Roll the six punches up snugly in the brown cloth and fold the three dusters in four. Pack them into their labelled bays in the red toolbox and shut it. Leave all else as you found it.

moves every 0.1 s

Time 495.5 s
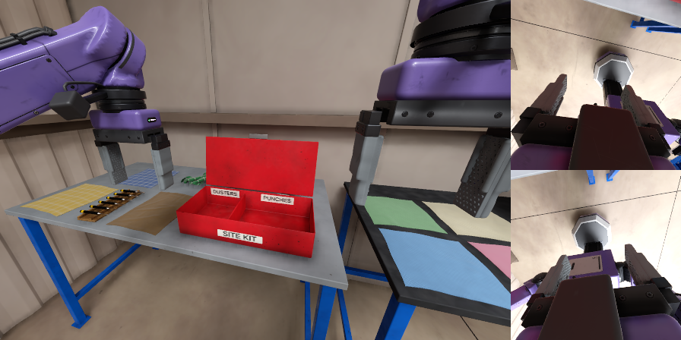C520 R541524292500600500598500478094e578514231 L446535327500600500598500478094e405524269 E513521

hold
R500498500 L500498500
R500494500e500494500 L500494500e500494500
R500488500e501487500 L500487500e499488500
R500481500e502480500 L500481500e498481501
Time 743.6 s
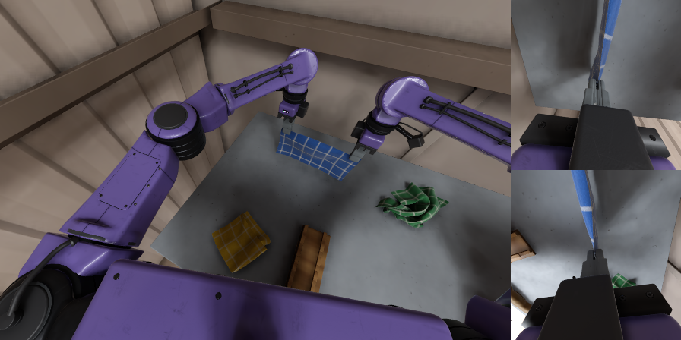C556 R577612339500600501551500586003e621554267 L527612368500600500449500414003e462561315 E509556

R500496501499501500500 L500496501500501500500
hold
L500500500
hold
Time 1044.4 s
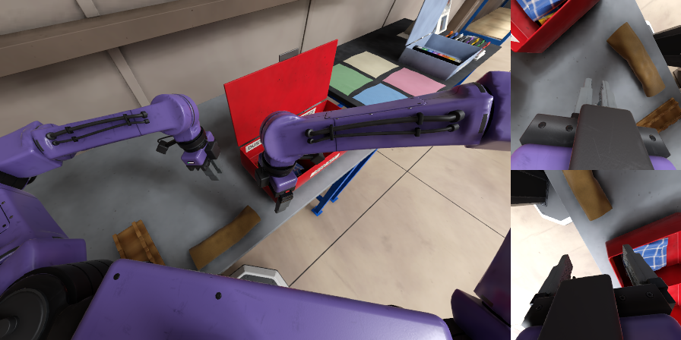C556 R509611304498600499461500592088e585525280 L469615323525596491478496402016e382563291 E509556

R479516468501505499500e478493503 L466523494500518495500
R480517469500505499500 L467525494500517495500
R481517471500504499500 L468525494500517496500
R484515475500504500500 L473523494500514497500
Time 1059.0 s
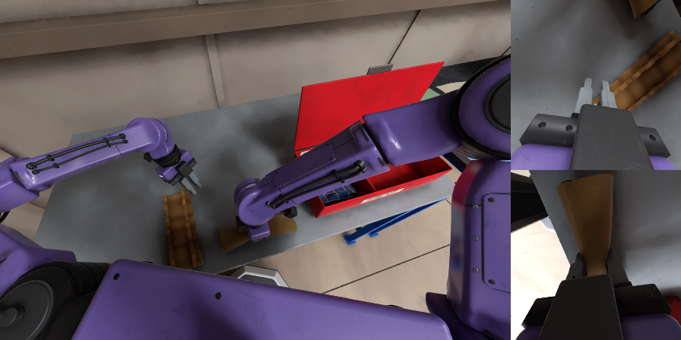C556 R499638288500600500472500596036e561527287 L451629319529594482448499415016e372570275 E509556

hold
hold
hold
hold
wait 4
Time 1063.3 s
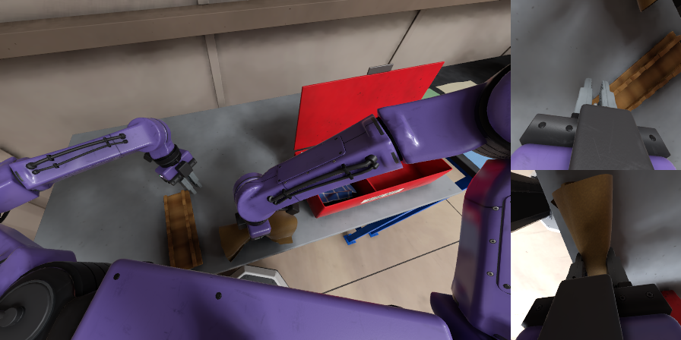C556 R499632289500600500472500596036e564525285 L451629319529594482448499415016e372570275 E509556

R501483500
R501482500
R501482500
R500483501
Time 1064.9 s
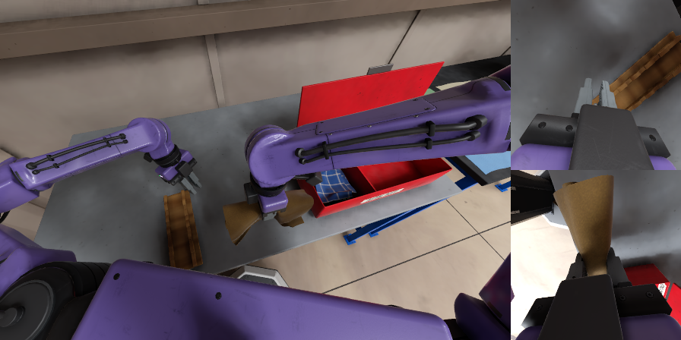C556 R506606295500600500473500596036e581518275 L451629319529594482448499415016e372570275 E509556

R518488512
R520492513
R523494515
R525496517
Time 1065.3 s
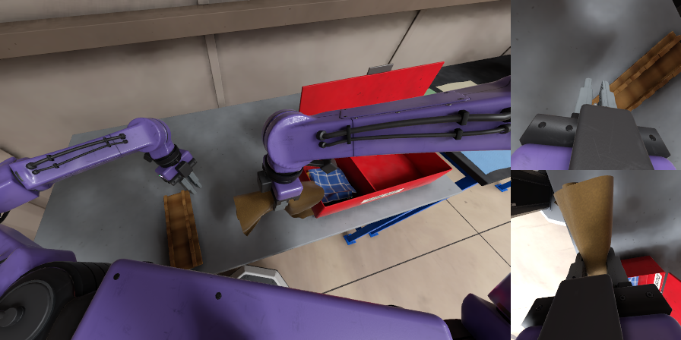C556 R512603299500600500473500596036e587519273 L451629319529594482448499415016e372570275 E509556

R527497518e522510497
R527498517
R527498517500499500497
R526498517
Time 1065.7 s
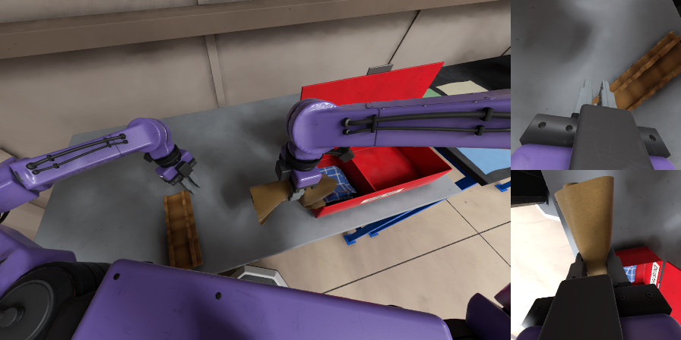C556 R523603306499600500472500596036e596523272 L451629319529594482448499415016e372570274 E509556

R526498517
R527498516
R527498516
R526498515
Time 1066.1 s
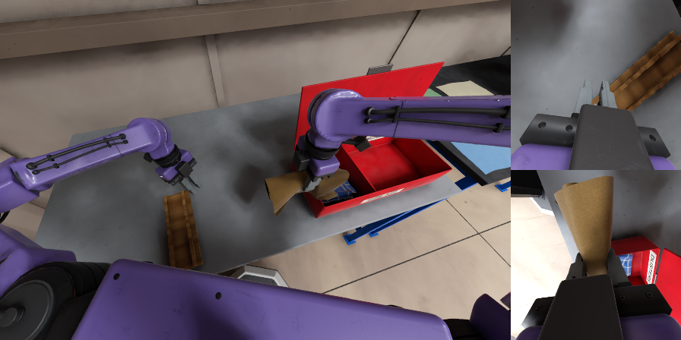C556 R533603312499600500472500596036e602526269 L451629319529594482448499415016e372570275 E509556

R517498510
R508498505
hold
hold
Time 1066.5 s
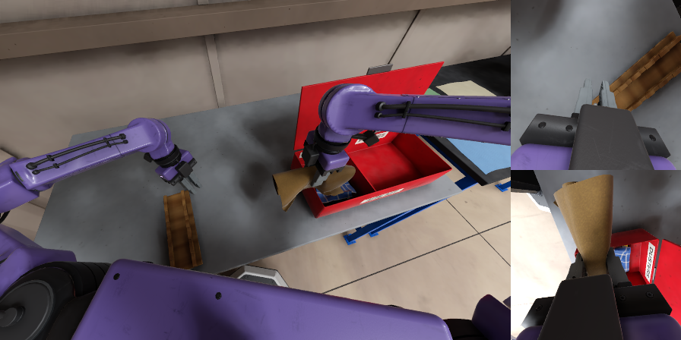C556 R537603315500600500472500596036e604527268 L451629319529594482448499415016e372570275 E509556

hold
hold
hold
R510498505
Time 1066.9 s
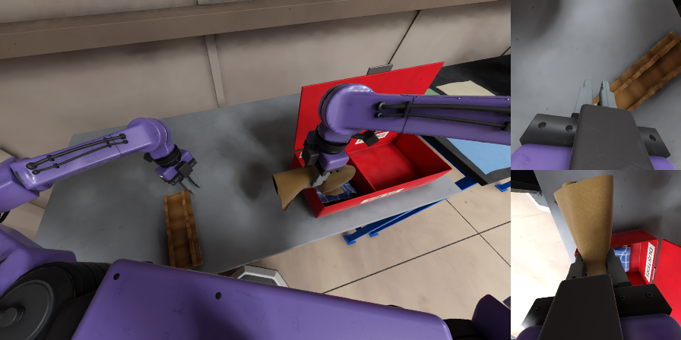C556 R537603315500600500472500596036e604527268 L451629319529594482448499415016e372570275 E509556

R519498511
R527498516e514511495
R529499516
R528499515
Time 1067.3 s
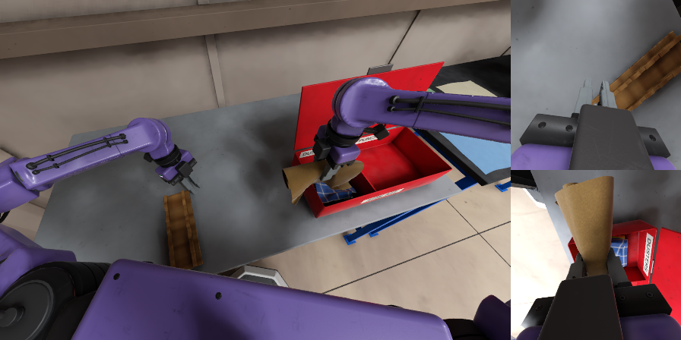C556 R545603320499600500471500596036e608530267 L451629319529594482448499415016e372570275 E509556

R527498515
R527498515
R528498515
R528498515
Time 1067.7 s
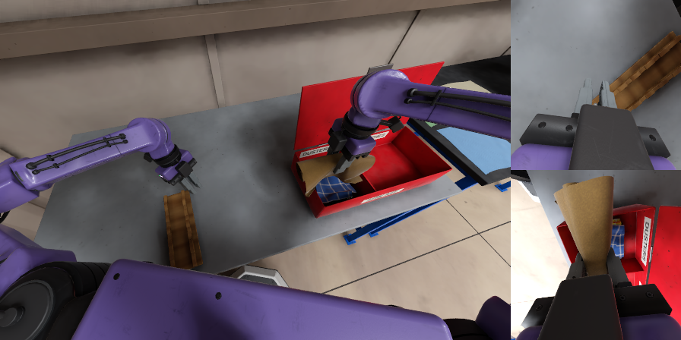C556 R556603326499600499472500596036e612533265 L451629319529594482448499415016e372570275 E509556

R528498515
R528498515
R528499514501500499500e508510498
R527498514
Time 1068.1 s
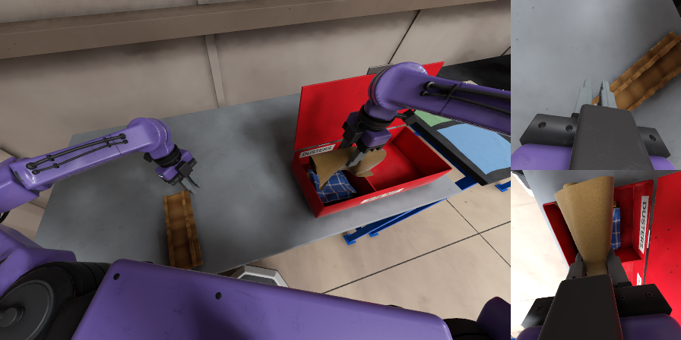C556 R566603332500600500472500596036e615536264 L451629319529594482448499415016e372570275 E509556

R528498514
R528498515
R528499514
R528499514
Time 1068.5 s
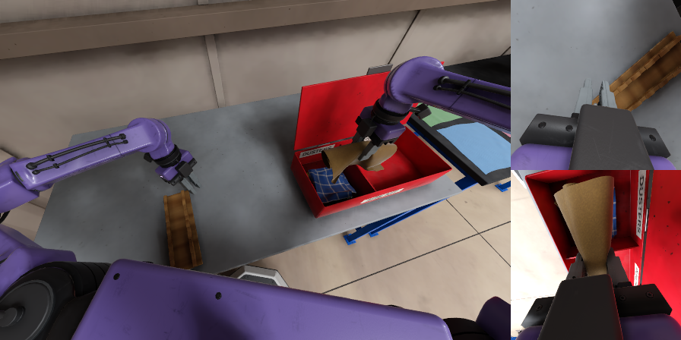C556 R576603337500600500471500596036e616539264 L451629319529594482448499415016e372570275 E509556

R528498514500499500500
R528498514
R528498514
R528499514
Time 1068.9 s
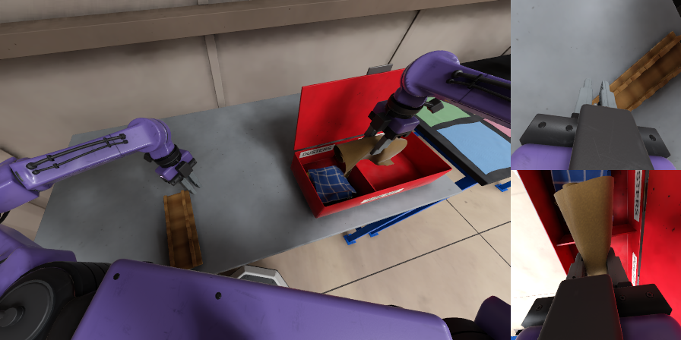C556 R587603342499600499470500596036e617541264 L451629319529594482448499415016e372570275 E509556

R528498514
R528499513
R528498513e500508505
R527499512
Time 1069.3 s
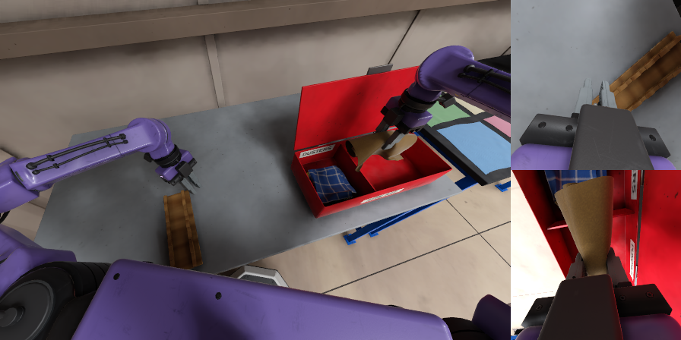C556 R597603348499600500470500596036e617543266 L451629319529594482448499415016e372570274 E509556

R525499512
R522499510
R520499509
R518500508
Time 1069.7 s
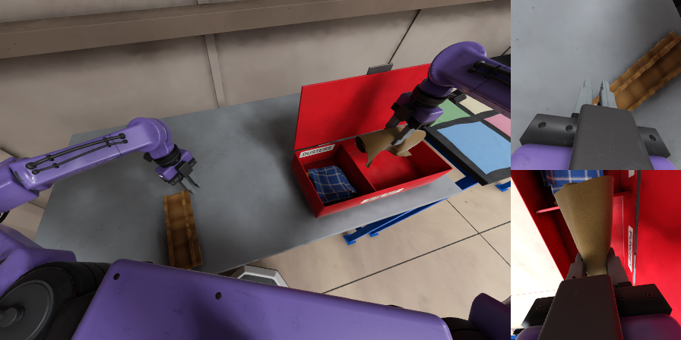C556 R606603352499600500471500596036e616545268 L451629319529594482448499415016e372570274 E509556

R518501508
R516501507
R515501507
R513501505
